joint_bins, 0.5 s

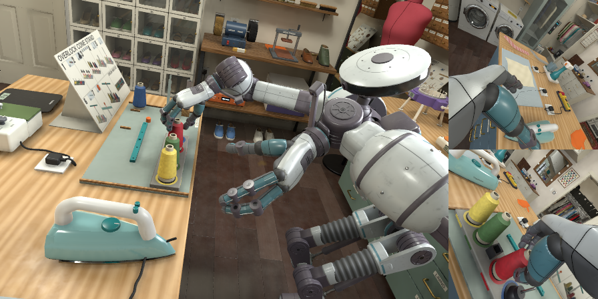R joints 114 38 -60 120 50 -86 36, 749 -39 1001, 30 -11 -95, 83 52 20, 47, tips 21 24 153, 34 91 155, 9 90 154. L joints 47 99 19 142 -123 93 -15, 603 433 1163, 89 -13 -43, -4 -97 22, 119, tips 21 14 152, 30 -130 154, 6 -130 154. Torso joints 271. Base. Camera 684 951 1523, -9 -85 -51, -98 0 18

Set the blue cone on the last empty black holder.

139 129 134 120 142 125 120 130 129 127 128 128 130 128 128 130 128 128 129 128 128 128 128 128 255 128 128 128 128 128 128 128 128 128 128 128 128 128
